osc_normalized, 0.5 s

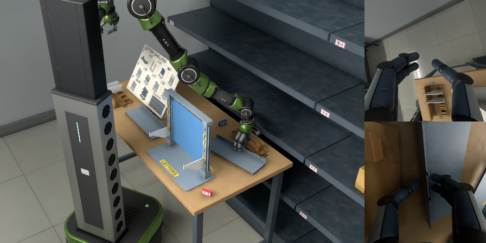R 279 -637 29, -36 11 -93, -89 27 37, 23, tips 0 -21 145, 12 19 147, -12 19 147. L 658 403 319, 10 53 -84, 61 -70 -37, 25, tips 0 22 146, 12 -20 146, -12 -20 146. Base. Camera -1451 -1155 1421, 74 36 -57, 44 -90 0

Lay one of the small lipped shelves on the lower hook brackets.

[0.000, 0.000, 0.000, 0.000, 0.000, 0.000, 0.87, 0.000, 0.052, 0.004, 0.000, -0.059, 0.003, 0.000, -0.048, 0.002, 0.000, 0.000, 0.000, 0.000, 0.000, 0.000, 0.61, 0.000, 0.000, 0.000, 0.000, 0.000, 0.000, 0.000, 0.000, 0.000, 0.000, 0.000, 0.000]
